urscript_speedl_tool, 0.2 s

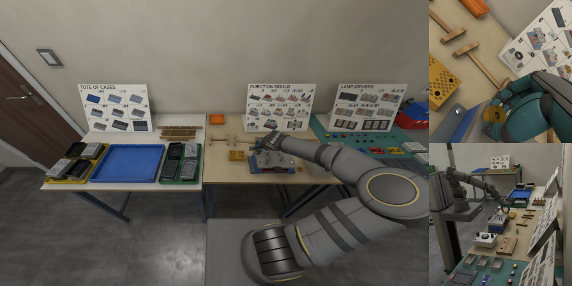R 227 580 468, 1 100 -1, 10 1 100, 19, tips 14 25 104, 20 56 105, 4 57 105. Base. Head 0 48. Camera 675, 0 74 67, 100 0 0

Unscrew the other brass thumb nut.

speedl(in_tool([0.000, 0.000, 0.000, 0.00, -0.01, -1.79]), a=5)
rq_move(242)
set_thumb([-0.008, -0.005, 0.000])
set_index([0.000, 0.000, 0.000])
set_middle([0.000, 0.000, 0.000])
set_base([0.000, 0.000, 0.00])
set_head([0.00, 0.00])
